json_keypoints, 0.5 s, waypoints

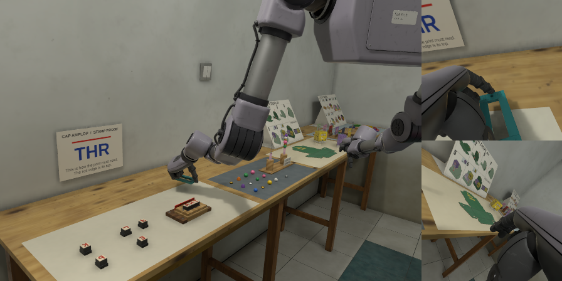R 631 -334 90, 36 -21 -91, 91 -13 39, 96, tips 15 -12 123, 26 105 124, 5 106 125, -16 106 122, -40 102 103. L 458 428 47, 36 -23 -90, -48 -87 3, 59, tips 14 3 124, 25 -98 126, 5 -44 68, -11 -40 60, -27 -37 55. Base. Camera -667 465 478, 96 -12 -24, -11 -99 5
{"right": {"points": [588.0, -309.0, 198.9, 577.7, -326.8, 67.2, 683.6, -341.8, 112.1], "thumb": [15.0, -12.0, 123.1], "index": [25.9, 105.4, 124.4], "middle": [5.0, 106.3, 125.3], "ring": [-16.1, 106.2, 121.7], "little": [-39.7, 102.0, 103.2]}, "left": {"points": [415.2, 455.7, 155.6, 439.2, 393.2, 48.5, 477.6, 462.3, 46.0], "thumb": [13.8, 3.5, 124.5], "index": [25.1, -97.7, 126.2], "middle": [5.0, -43.5, 68.3], "ring": [-11.4, -39.9, 60.1], "little": [-27.1, -37.4, 54.9]}, "base": [0.0, 0.0, 0.000]}

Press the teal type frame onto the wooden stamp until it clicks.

{"right": {"points": [587.5, -309.4, 199.0, 577.3, -327.3, 67.4, 683.2, -342.3, 112.3]}, "left": {"points": [353.9, 439.8, 182.2, 402.8, 391.8, 78.5, 415.1, 455.2, 75.1], "thumb": [16.5, -11.6, 125.9], "index": [24.1, -81.6, 128.2], "middle": [5.0, -44.1, 63.5], "ring": [-11.4, -40.9, 56.7], "little": [-27.1, -38.6, 52.0]}, "base": [0.0, 0.1, 0.000]}
